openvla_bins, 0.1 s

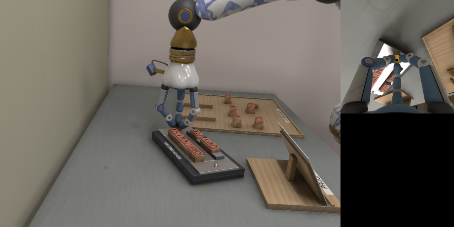R 18 21 875, -6 95 31, 92 -7 38, 12, tips 0 -13 144, 12 7 144, -13 7 145. Base. Camera 347, 6 -94 -32

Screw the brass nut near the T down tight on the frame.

128 125 127 129 119 124 0 128 120 132 137 133 135 120 133 135 128 128 128
